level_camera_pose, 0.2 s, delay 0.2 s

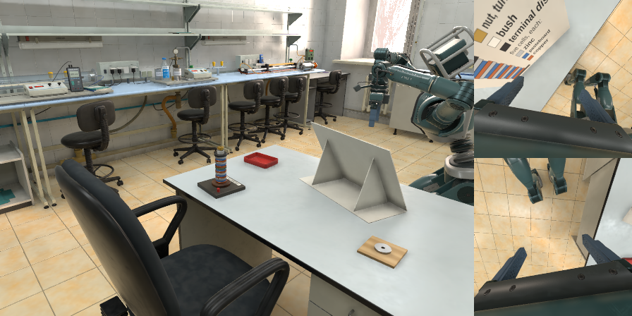R 726 299 1733, 0 100 0, -50 0 -87, 110. L 576 338 1353, 0 100 0, 50 0 87, 110. Base. Camera 618, 0 35 94, 100 0 0
R681575683500600500450500413110 L644584588500600500550500587110 B500500500

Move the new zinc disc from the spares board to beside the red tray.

R682575683500600500450500413110 B499549623
